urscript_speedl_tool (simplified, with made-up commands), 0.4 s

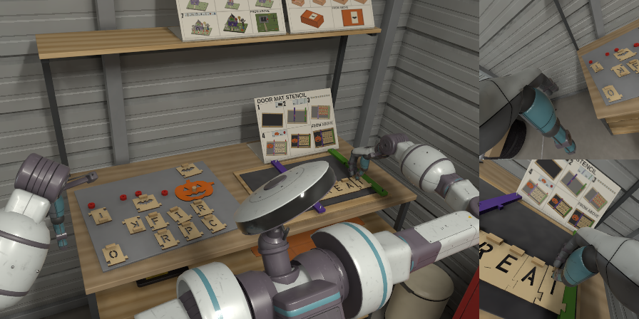R 557 971 1495, -6 100 4, -41 -6 91, 6, tips 22 46 154, 30 72 154, 6 72 155. L -430 718 795, -1 100 0, 66 0 -75, 119, tips 21 14 152, 30 -130 154, 6 -130 154. Base. Camera 1021, 3 53 85, 100 -6 0

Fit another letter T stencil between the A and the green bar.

right: speedl(in_tool([-0.002, 0.002, 0.011, 0.06, 0.03, 0.00]), a=5)
right: rq_move(255)
right: set_thumb([-0.003, 0.001, -0.004])
right: set_index([0.002, 0.002, -0.001])
right: set_middle([-0.001, -0.001, -0.003])
left: speedl(in_tool([0.000, 0.000, 0.000, 0.00, 0.00, 0.00]), a=5)
left: rq_move(0)
left: set_thumb([0.000, 0.000, 0.000])
left: set_index([0.000, 0.000, 0.000])
left: set_middle([0.000, 0.000, 0.000])
set_base([0.000, 0.000, 0.000])
